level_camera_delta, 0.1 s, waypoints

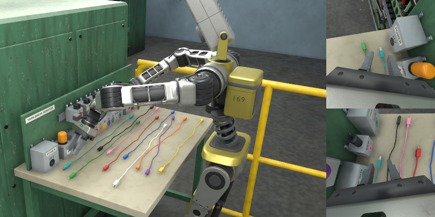R -121 726 1754, -7 81 59, 100 8 1, 37. L -336 725 1244, -45 81 -38, -66 -1 75, 39. Base. Camera 809, 2 38 92, 100 -6 0

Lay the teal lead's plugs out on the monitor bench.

R483525506499503501500 L483525503500496500499
